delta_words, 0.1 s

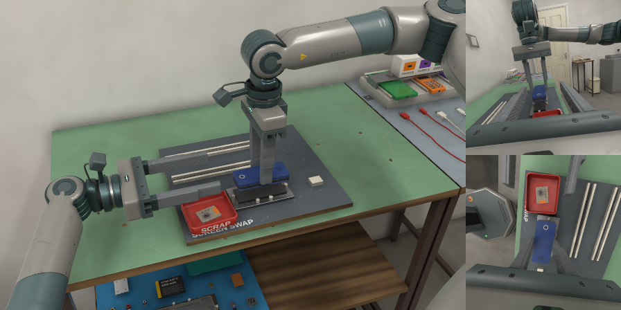R 51 580 726, 0 100 -1, -30 1 96, 47. L -57 540 668, 96 0 30, 30 0 -96, 85. Base. Camera 671, -1 60 80, 100 1 0

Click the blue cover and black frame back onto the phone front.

R left 1 down 30 away 7 tipaway 0 close 10 L left 1 tipaway 0 B500500500
